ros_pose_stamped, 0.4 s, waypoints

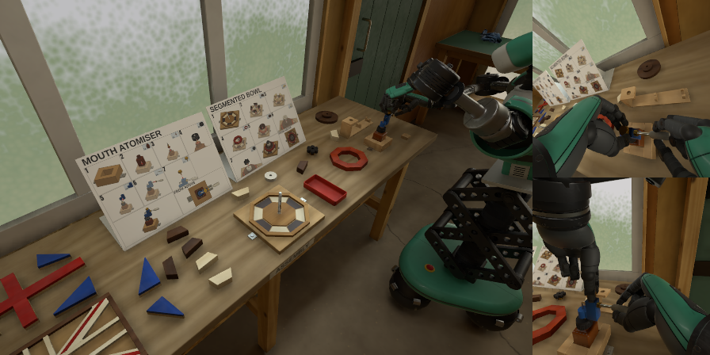R 495 65 135, 34 70 -63, 91 -6 41, 2, tips 15 35 124, 16 58 125, 7 44 73, -10 40 64, -21 39 59. L 496 126 161, 0 0 -100, -85 -53 1, 12, tips 15 -33 124, 23 -59 125, 6 -59 125, -10 -40 63, -21 -39 57. Base. Camera -31 1365 789, 56 -54 -63, -69 -72 1
right_pose: {position: {x: 0.4953, y: 0.0649, z: 0.1345}, orientation: {x: -0.602, y: -0.674, z: -0.412, w: 0.117}}
right_gripper: {position: 0.0015}
right_thumb: {thumb_x: 0.0149, thumb_y: 0.0345, thumb_z: 0.1244}
right_index: {index_x: 0.0159, index_y: 0.0584, index_z: 0.1253}
right_middle: {middle_x: 0.0067, middle_y: 0.0437, middle_z: 0.0726}
right_ring: {ring_x: -0.0096, ring_y: 0.0402, ring_z: 0.0643}
right_little: {little_x: -0.0211, little_y: 0.0390, little_z: 0.0585}
left_pose: {position: {x: 0.4960, y: 0.1265, z: 0.1610}, orientation: {x: 0.876, y: -0.483, z: 0.000, w: 0.003}}
left_gripper: {position: 0.0115}
left_thumb: {thumb_x: 0.0151, thumb_y: -0.0327, thumb_z: 0.1239}
left_index: {index_x: 0.0233, index_y: -0.0590, index_z: 0.1248}
left_middle: {middle_x: 0.0059, middle_y: -0.0595, middle_z: 0.1252}
left_ring: {ring_x: -0.0099, ring_y: -0.0398, ring_z: 0.0631}
left_little: {little_x: -0.0208, little_y: -0.0389, little_z: 0.0573}
base: {forward: 0.0000, left: 0.0000, turn_left: 0.000}

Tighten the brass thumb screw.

right_pose: {position: {x: 0.4953, y: 0.0646, z: 0.1347}, orientation: {x: -0.602, y: -0.674, z: -0.412, w: 0.116}}
right_gripper: {position: 0.0000}
right_thumb: {thumb_x: 0.0164, thumb_y: 0.0471, thumb_z: 0.1204}
right_index: {index_x: 0.0179, index_y: 0.0473, index_z: 0.1217}
right_middle: {middle_x: 0.0067, middle_y: 0.0437, middle_z: 0.0685}
right_ring: {ring_x: -0.0095, ring_y: 0.0402, ring_z: 0.0600}
right_little: {little_x: -0.0203, little_y: 0.0393, little_z: 0.0547}
left_pose: {position: {x: 0.4949, y: 0.1266, z: 0.1616}, orientation: {x: 0.763, y: -0.647, z: 0.000, w: -0.002}}
left_gripper: {position: 0.0000}
left_thumb: {thumb_x: 0.0164, thumb_y: -0.0498, thumb_z: 0.1177}
left_index: {index_x: 0.0222, index_y: -0.0500, index_z: 0.1219}
left_middle: {middle_x: 0.0058, middle_y: -0.0495, middle_z: 0.1212}
left_ring: {ring_x: -0.0098, ring_y: -0.0404, ring_z: 0.0585}
left_little: {little_x: -0.0199, little_y: -0.0389, little_z: 0.0546}
